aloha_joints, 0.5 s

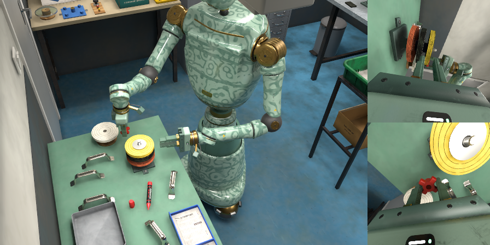R joints 51 2 -20 73 133 153 6, 555 -156 123, 1 1 -100, 76 65 1, 35. L joints 15 21 -43 97 79 1 32, 499 13 109, 75 -66 -1, 1 0 100, 21. Torso joints 374. Base. Camera 1256 728 1220, -57 -45 -69, -62 79 0
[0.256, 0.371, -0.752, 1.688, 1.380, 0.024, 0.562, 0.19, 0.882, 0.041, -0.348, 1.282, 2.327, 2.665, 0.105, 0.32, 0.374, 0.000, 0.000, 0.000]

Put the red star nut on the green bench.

[0.348, 0.330, -0.808, 1.589, 1.221, 0.061, 0.728, 0.19, 0.579, 0.092, -0.212, 1.436, 2.409, 2.416, 0.124, 0.23, 0.374, 0.000, 0.000, 0.000]
